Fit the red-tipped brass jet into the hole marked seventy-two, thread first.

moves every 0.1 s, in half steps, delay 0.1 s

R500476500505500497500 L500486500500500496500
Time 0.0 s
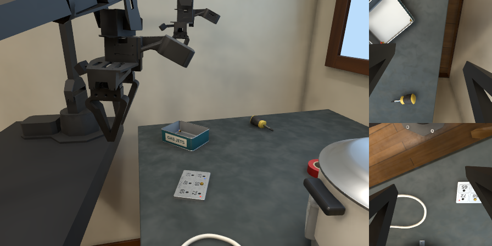C521 R474540344499600498491502600066 L496526450498600500492500600066

L505490496500506496500
L512498488500518496500
L519506480501530493500
L523512471502540490500
L526516467501544488500
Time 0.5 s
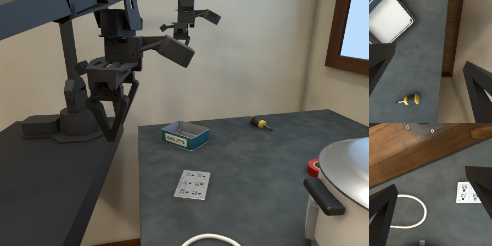C521 R474540343499600498491502600066 L498528449499600500501500600066

L523522466501548488500
L524524468502548490500
L524524468502546490500
L523524466502546490500
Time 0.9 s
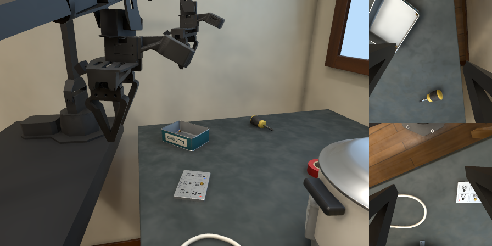C521 R474540343499600498491502600066 L502532444505600501527498596066

L523524466504546489500
L523524466504548489500
L525524465504548489500
L526522467504548489500
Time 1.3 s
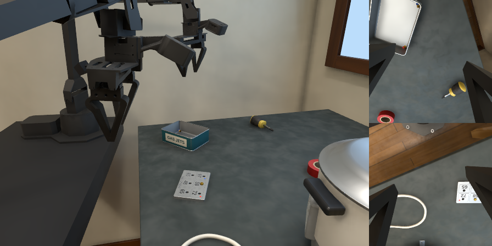C521 R474540343499600498491502600066 L505536440509600500548495588066

L524522468505546488500
L523522466505546488500
L523524466505546488500
L523524466505548488500
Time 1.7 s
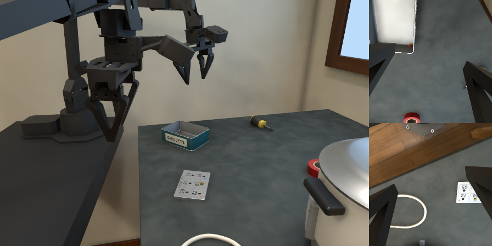C521 R474540343499600498491502600066 L509540436514599500568490572066

L523524466508546489500
L523524466508546489500
L523524466510546488500
L523524466510546488500
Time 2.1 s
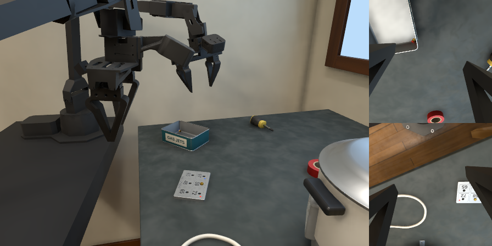C521 R474540343499600498491502600066 L513546430519598500586483549066

L524524468510546488500
L524528468508546489500
L527534469508544489500
L527538478506534490500
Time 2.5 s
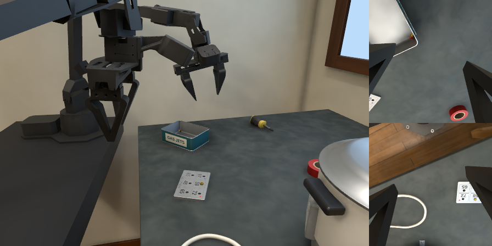C521 R474540343499600498491502600066 L517551427523597500593478528066

L526540489505522493500
L521536498
L516528501
L513516503
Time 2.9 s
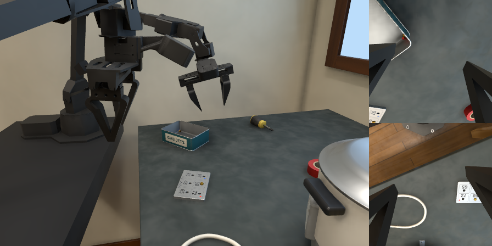C521 R474540343499600498491502600066 L520558424526597499596474513066

hold
hold
L504494505
hold
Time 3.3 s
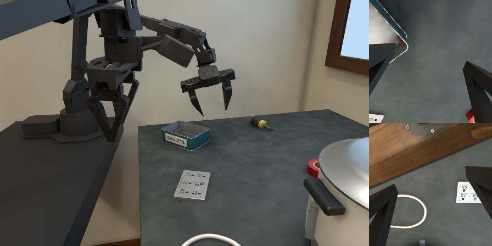C521 R474540343499600498491502600066 L521561424526597499596474512066

L505504497497498495500
L505522484496492493500
L509542478494490492500
L510554475494490492500
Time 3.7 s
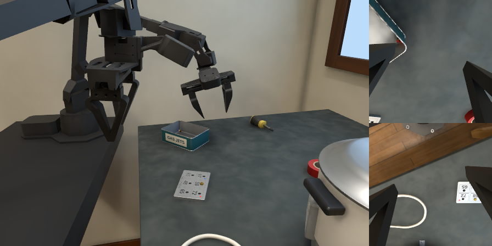C521 R474540343499600498491502600066 L522565423528596499595472516066

L514550482496494491500
L519540497
L520524504
L518510505498498496500
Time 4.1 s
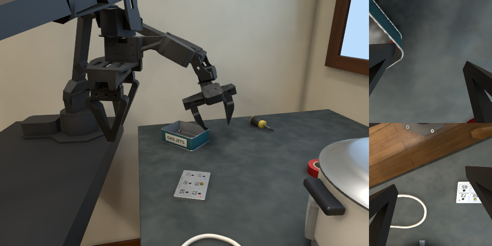C521 R474540343499600498491502600066 L524572421530595498594470519066

L514500506
L513492505
hold
hold
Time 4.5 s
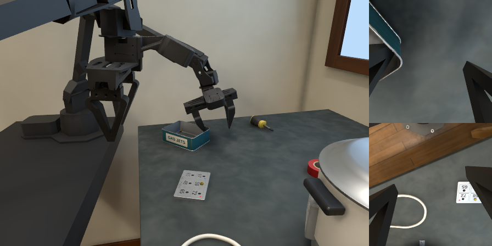C521 R474540343499600498491502600066 L524575422530595498594471519066

L512486501
L508496498
L504506494
L505508496
L505506497
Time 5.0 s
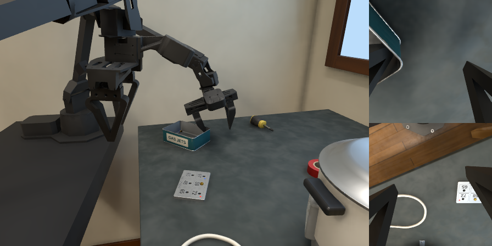C521 R474540343499600498491502600066 L525576422531595498593470520066

L504498494
L500490491
L500484487
L498480483
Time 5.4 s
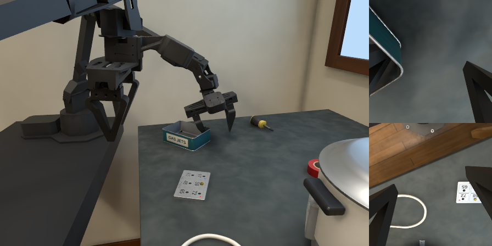C521 R474540343499600498491502600066 L525577422530595498593470520066

L499478485
hold
hold
hold
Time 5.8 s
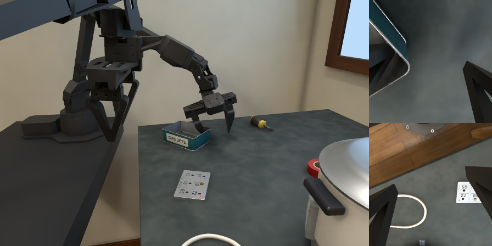C521 R474540343499600498491502600066 L524578421529596499594471520066

L503472487498510492500
L498470487498520492500
L492470488500530491500
L488468490500536491500
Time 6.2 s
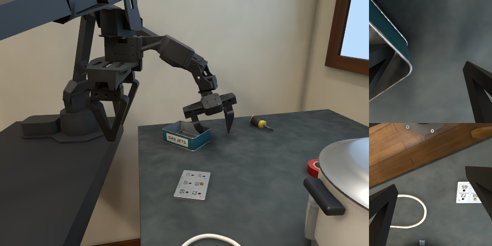C521 R474540343499600498491502600066 L523578420530595497595471511066

L485470492500538491500
L483472493498540492500
L482472495498540492500
L483472497498540492500
